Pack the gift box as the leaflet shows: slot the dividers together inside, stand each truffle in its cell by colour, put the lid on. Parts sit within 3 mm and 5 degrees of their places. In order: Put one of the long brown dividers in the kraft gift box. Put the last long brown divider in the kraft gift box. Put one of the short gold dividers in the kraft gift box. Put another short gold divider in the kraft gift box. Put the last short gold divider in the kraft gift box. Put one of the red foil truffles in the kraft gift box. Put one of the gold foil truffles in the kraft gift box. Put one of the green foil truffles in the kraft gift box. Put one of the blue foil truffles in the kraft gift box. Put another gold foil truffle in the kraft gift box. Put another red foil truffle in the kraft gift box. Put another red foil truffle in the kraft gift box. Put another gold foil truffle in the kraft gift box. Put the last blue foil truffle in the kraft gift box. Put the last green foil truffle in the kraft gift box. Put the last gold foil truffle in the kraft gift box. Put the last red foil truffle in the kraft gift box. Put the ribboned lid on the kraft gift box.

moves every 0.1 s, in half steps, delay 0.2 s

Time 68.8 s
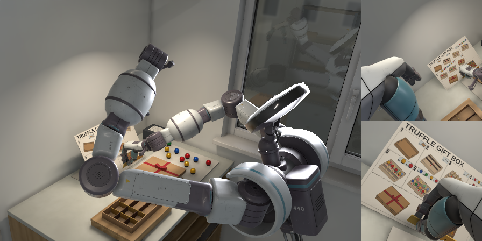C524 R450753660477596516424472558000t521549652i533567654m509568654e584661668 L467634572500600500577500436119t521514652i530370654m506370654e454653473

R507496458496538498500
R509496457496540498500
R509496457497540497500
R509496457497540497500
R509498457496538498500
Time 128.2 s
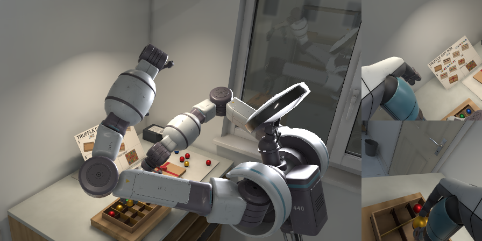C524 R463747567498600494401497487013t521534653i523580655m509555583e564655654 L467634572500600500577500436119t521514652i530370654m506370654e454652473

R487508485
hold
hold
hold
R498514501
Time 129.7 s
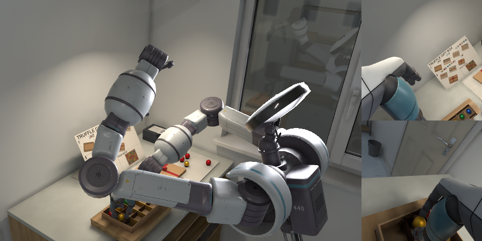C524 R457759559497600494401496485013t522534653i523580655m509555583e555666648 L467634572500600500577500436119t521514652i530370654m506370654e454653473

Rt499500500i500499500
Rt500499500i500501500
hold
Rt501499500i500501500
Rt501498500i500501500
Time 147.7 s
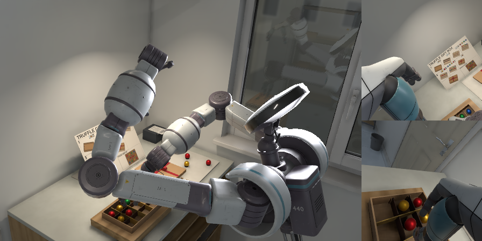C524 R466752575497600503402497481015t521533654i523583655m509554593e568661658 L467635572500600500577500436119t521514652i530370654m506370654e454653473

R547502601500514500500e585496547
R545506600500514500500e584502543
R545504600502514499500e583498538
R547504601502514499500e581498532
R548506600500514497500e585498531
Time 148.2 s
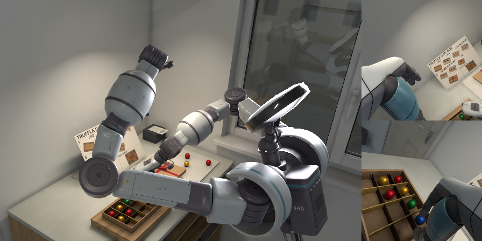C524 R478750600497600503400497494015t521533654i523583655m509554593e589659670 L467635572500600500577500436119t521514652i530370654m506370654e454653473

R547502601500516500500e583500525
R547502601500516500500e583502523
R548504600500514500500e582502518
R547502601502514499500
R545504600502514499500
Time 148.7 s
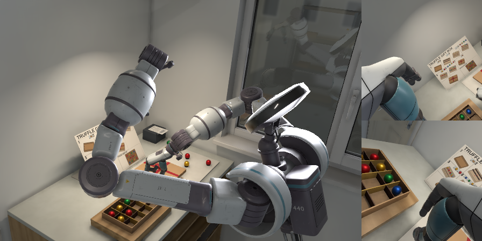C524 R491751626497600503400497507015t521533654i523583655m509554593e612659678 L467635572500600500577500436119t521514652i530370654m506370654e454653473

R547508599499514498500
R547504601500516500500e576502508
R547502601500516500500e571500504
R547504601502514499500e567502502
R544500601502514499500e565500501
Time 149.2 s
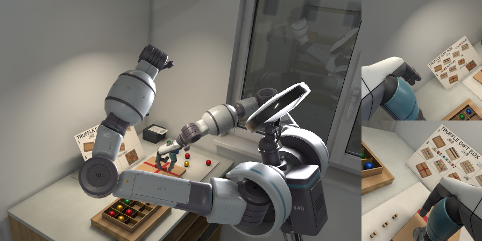C524 R503752652498600503402497520015t521533654i523583655m509554593e633660681 L467635572500600500577500436119t521514652i530370654m506370654e454653473

R547504599500514500500e557502497
R547502601500516500500
R547502601500514500500
R550510599502514499500
R547504601502514499500
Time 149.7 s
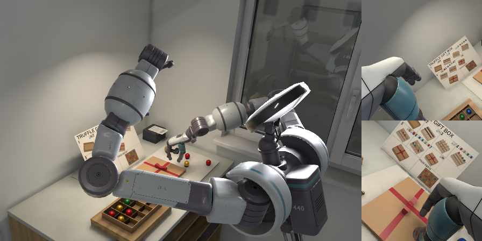C524 R515752679498600503406497533015t521533654i523583655m509554593e649660681 L467634572500600500577500436119t521514652i530370654m506370654e454652473

R544504601502514499500e537500495
R544508598500514500500e530502496
R543510591500510500500e523504497
R539514582500506500500
R528516563503504500500
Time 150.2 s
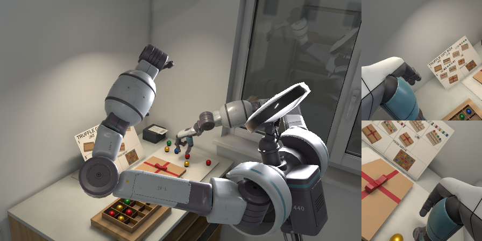C524 R528755704499600503410498544015t521533654i523583655m509554593e659663680 L467635572500600500577500436119t521514652i530370654m506370654e454653473

R519516539
R508506519
R502500506500500500500
hold
hold
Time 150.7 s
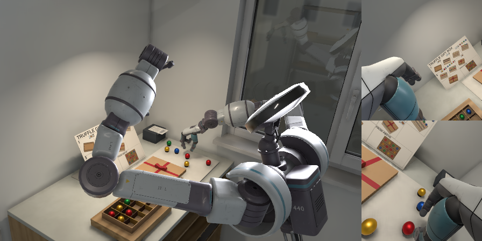C524 R535758719499600504412498547015t521533654i523583655m509554593e663664679 L467635572500600500577500436119t521514652i530370654m506370654e454653473

R500512490t500498500i499502500
R499526483t500495500i499505500
R497536484i499504500
R498536491
R500532497
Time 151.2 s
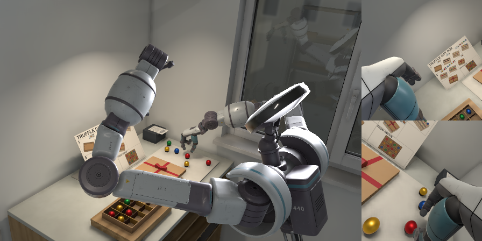C524 R535760717500600504412498547018t521532654i523584655m509554593e662665679 L467635572500600500577500436119t521514652i530370654m506370654e454653473

R502526499
R500516500e491502502
Re496498501
hold
hold
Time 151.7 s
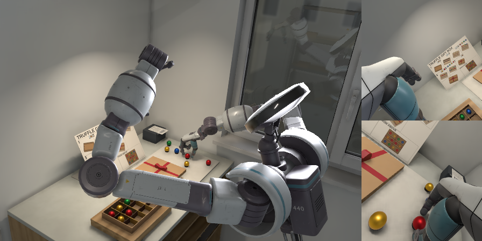C524 R535768716500600504412498547022t521528654i522587655m509554593e660668680 L467634572500600500577500436119t521514652i530370654m506370654e454653473

Rt500504500i500498500
Rt500507500i500495500
Rt500507500
Rt500506500i500495500
Rt500502500i501495500
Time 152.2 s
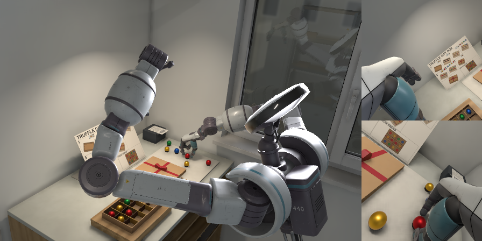C524 R535768716500600504412498547016t521533654i523584655m509554593e660667680 L467634572500600500577500436119t521514652i530370654m506370654e454653473

Rt500503499i500497499m500500499
Rt501505498i501496498m500500496
hold
R500496500t501507499i501494499m500500496
R500478500m500500496
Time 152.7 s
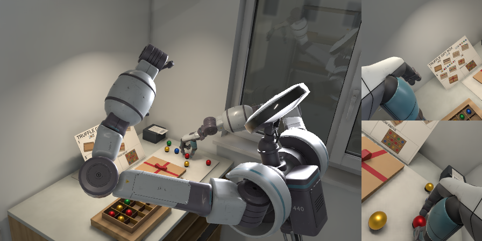C524 R535768716500600504412498547013t521535653i523582654m509555591e660668680 L467635572500600500577500436119t521514652i530370654m506370654e454653473

R499456498m500500496
R493432485500498500500e515478496
R485424466500494500500m500500497e512472496
R472442437500490500500e499476498
R460468414500486500500e478482502
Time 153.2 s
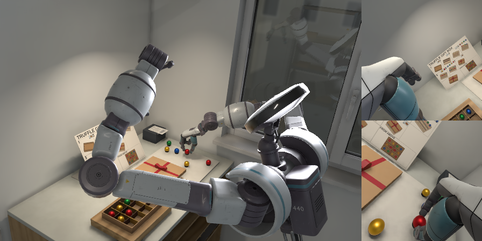C524 R534757714499600504411497546012t521536654i523582655m509555585e663665679 L467635572500600500577500436119t521514652i530370654m506370654e454653473

R453488399499484498500
R451490398500484500500
R454500396499484498500
R454494396500482500500e453490505
R454494396500482500500e447488505
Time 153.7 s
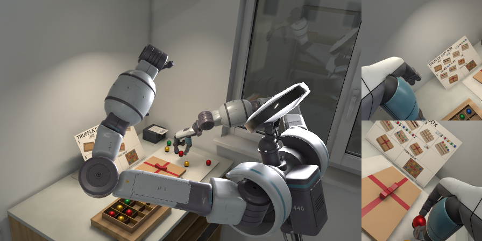C524 R523751691499600504406497535012t521536654i523582655m509555583e658661680 L467635572500600500577500437119t521514652i530370654m506370654e454653473

R454496396500484500500e447490505
R452494397498484501500e443490503
R452494397497482500500e436490501
R452494397497482500500e432492499
R454496396500484500500e428494497
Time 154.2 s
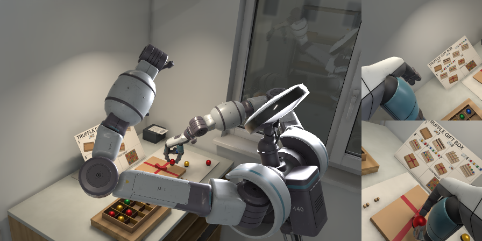C524 R510749664498600504402497520012t521536654i523582655m509555583e644659681 L467634572500600500577500436119t521514652i530370654m506370654e454653474

R455498397500484500500e427494495
R452494397498484501500e424492492
R452496397498484501500
R452492397498482501500
R455496397500482500500
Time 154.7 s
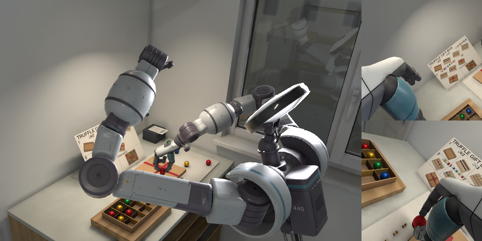C524 R498748637498600503400498505012t521536654i523582655m509555583e625657680 L467635572500600500577500436119t521514652i530370654m506370654e454653473

R454494396500484500500e411492477
R454496396500484500500e412492474
R452494397498484501500e413494470
R453498399498484501500e414502467
R453498401498486501500e413502463
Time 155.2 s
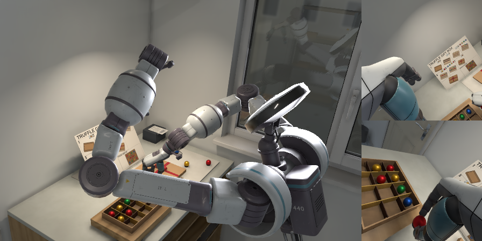C524 R485747610498600504401498490012t521536654i523582655m509555583e603655675 L467635572500600500577500436119t521514652i530370654m506370654e454653473

R458510405500488500500e418508463
R460514414498492501500e427514464
R470514434498496501500e442518470
R483520457e461522480
R492510481
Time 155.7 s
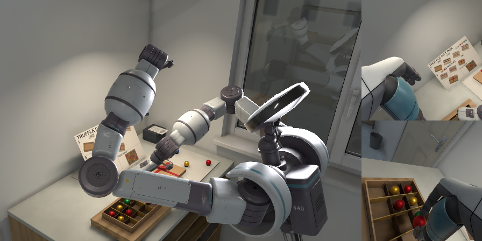C524 R473748586497600502402498480012t521536654i523582655m509555583e581656666 L467634572500600500577500436119t521514652i530370654m506370654e454652473

hold
hold
hold
R498514501
R497530503
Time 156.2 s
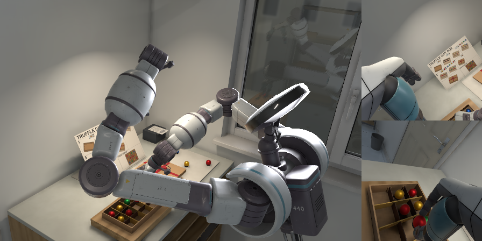C524 R472750582497600502402498480012t521536654i523582655m509555583e576658663 L467634572500600500577500436119t521514652i530370654m506370654e454653473

R498538504
R498534504
R501530502
R502522499501500502500
R500512500
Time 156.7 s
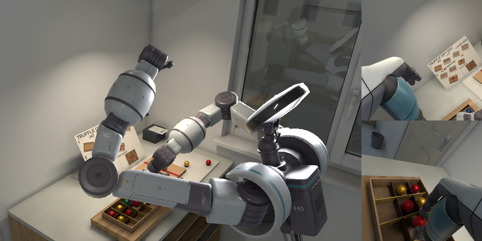C524 R471758583497600502402498480012t521536654i523582655m509555583e575663663 L467635572500600500577500436119t521514652i530370654m506370654e454653473

hold
hold
hold
Rt501503499i500497499
Rt500499500i500499500
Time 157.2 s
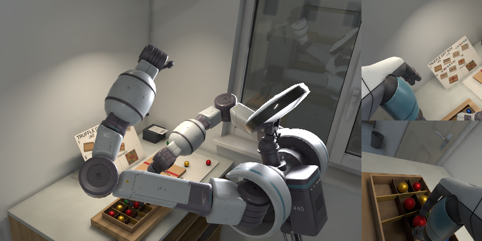C524 R471760583497600503402497480012t521536654i523582655m509555583e575666663 L467634572500600500577500436119t521514652i530370654m506370654e454653473

Ri500501500
hold
Rt500499500i500501500
Ri500501500
hold
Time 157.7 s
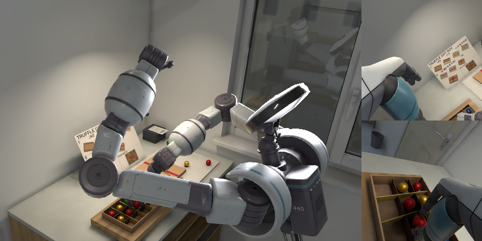C524 R472760583497600503402497480014t521534654i523583655m509555583e575666663 L467635572500600500577500436119t521514652i530370654m506370654e454653473

Rt500499500i500502500
hold
hold
R500498500
R501480502i499502500
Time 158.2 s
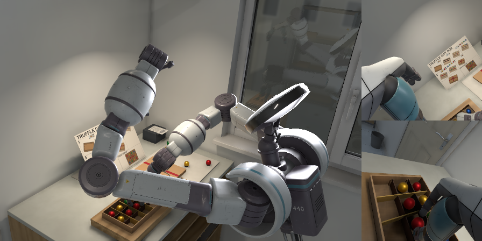C524 R472760583497600503402497480015t521534654i523584655m509555583e575666663 L467635572500600500577500436119t521514652i530370654m506370654e454653473

R505460509i499501500
R518450535500504500500t500499500i500499500m500500503e533458515
R535458562502508499500i500498500m500501504e556462527
R547476586502512499500m500501505e577474538
R552494595502514499500m500501504e584490540
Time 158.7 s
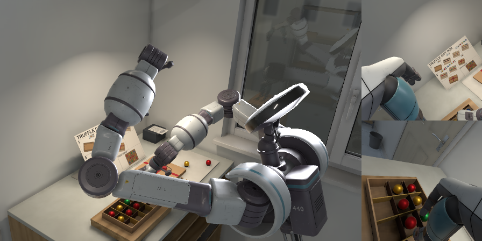C524 R474752587497600503402497482016t521533654i523585655m509554585e578661665 L467635572500600500577500436119t521514652i530370654m506370654e454653473

R552504599503514500500e583500535
R552506599504514499500m500500503e587500534
R550504599504514499500e587498530
R551504598503514497500t500501500e586496526
R554506598503514497500m500499502e585500521
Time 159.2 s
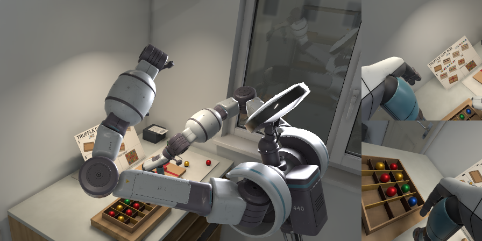C524 R488751612497600506400497494017t521533654i523583655m509555590e600658675 L467634572500600500577500436119t521514652i530370654m506370654e454653473

R552502599503516500500e586498517
R552504599503516500500
R551506598503514497500
R551506598503514497500
R551504598503514500500e579504505
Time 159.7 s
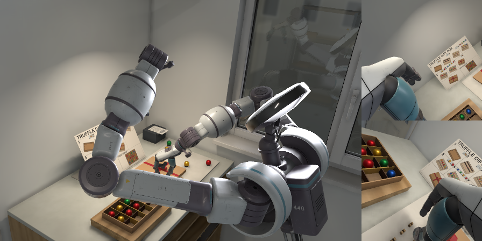C524 R502752638498600508400498507015t521534654i523583655m509554593e623658680 L467635572500600500577500436119t521514652i530370654m506370654e454653473

R552504599503514500500e577502502
R552504599504514499500e575504501
R552502599504516499500e567504497
R554508598503514497500e564506497
R551506598503514500500e565508494
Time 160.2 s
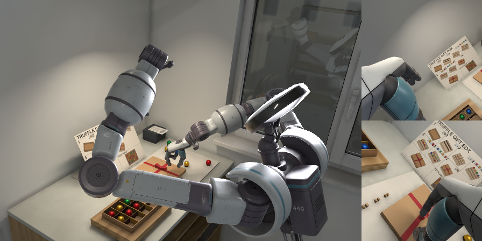C524 R516753663500599511402498520015t521534654i523583655m509554593e644660681 L467634572500600500577500436119t521514652i530370654m506370654e454653473

R550510596503512500500e562512493
R545508593503510500500e553504493
R547526580500508497500e535512495
R532514564
R520514540
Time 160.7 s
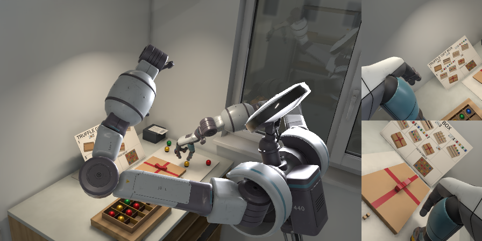C524 R530756688501599512405498530015t521534654i523583655m509554593e660662680 L467635572500600500577500436119t521514652i530370654m506370654e454653473

R511508520
hold
R500500500
hold
R499504498t500498500i500501500
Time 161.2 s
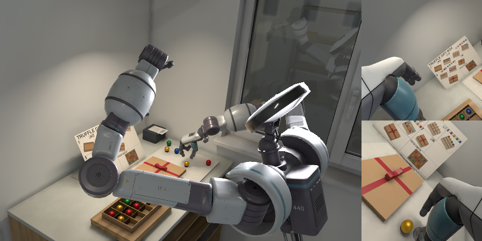C524 R533758695502599512405498531015t521534654i523583655m509554593e664663679 L467634572500600500577500436119t521514652i530370654m506370654e454653473

R498512491503500500500t500495500i499504500
R499524483
R500532484
R498534491i500501500
R499532498
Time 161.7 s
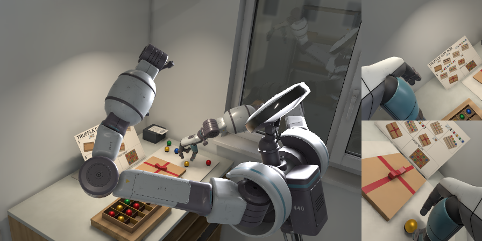C524 R533761693502599514405497531021t521529654i522587655m509554593e663664679 L467635572500600500577500436119t521514652i530370654m506370654e454653473

R500528500
R500516500
hold
hold
hold
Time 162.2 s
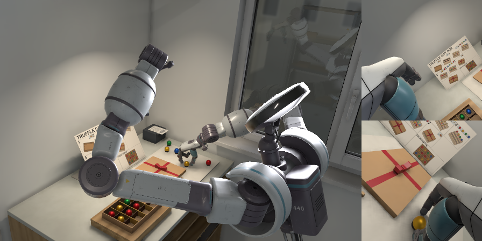C524 R533768693502599514405497531022t521529653i522587655m509554593e661667680 L467635572500600500577500436119t521514652i530370654m506370654e454653473

Rt500503500i500498500
Rt500506500i500495500
Rt500506500
Rt500505500i501495500
Rt500505500i501495500
Rt500502499i500498499
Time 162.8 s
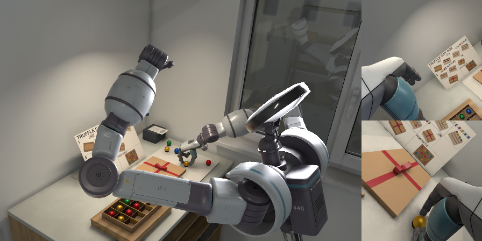C524 R533768693502599514405497531015t521534654i523583655m509554593e662667680 L467635572500600500577500436119t521514652i530370654m506370654e454653473

Rt500505499i500495499m500500497
Rm500499496
Ri501495499
Rt501505499i501495499m500500496
R500496500m500500496
R500478500m500500496
R499456498e506478498
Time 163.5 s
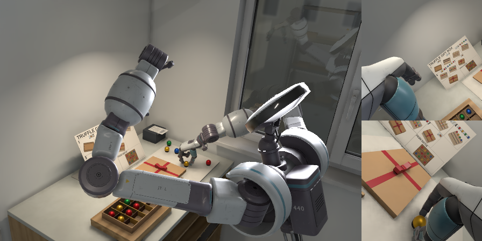C524 R533768693502599514405497531012t521535654i523582655m509554588e662667680 L467635572500600500577500436119t521514652i530370654m506370654e454653473

R493434485500498500500m500501498
R484426464500496500500
R466438440500492500500
R456466415499488498500e453478505
R447486404499486498500e438478507
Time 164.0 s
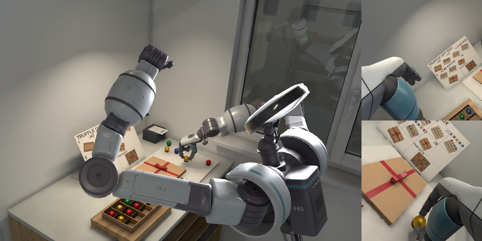C524 R531755690501599514405496530013t522535654i523582655m509555584e664663679 L467634572500600500577500436119t521514652i530370654m506370654e454653474

R445490401500486500500
R446494399500488500500
R451498398499488498500
R448492398500486500500e422486502
R446492399500486500500
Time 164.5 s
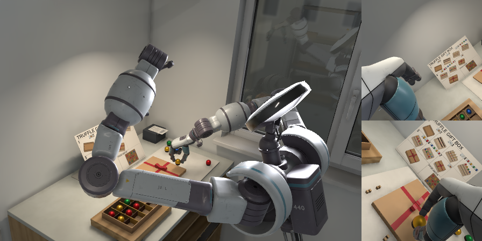C524 R518750666500599514402497519013t522535654i523582655m509555584e649659681 L467635572500600500577500436119t521514652i530370654m506370654e454652473

R446494399500486500500
R445490401498486501500
R449494400498486501500e414490490
R449494400498486501500
R448494398500486500500
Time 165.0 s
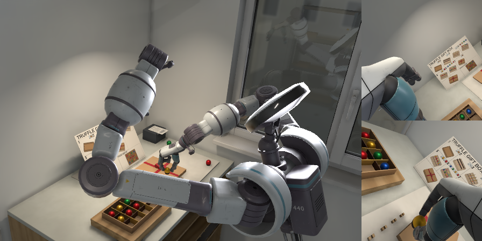C524 R504748640499599514400498507013t522535654i523582655m509555584e627657680 L467634572500600500577500436119t521514652i530370654m506370654e454653473

R446490399500486500500
R447494401500488500500e405496472
R449500402498488501500e407496468
R450508407498490501500
R455516416498494501500
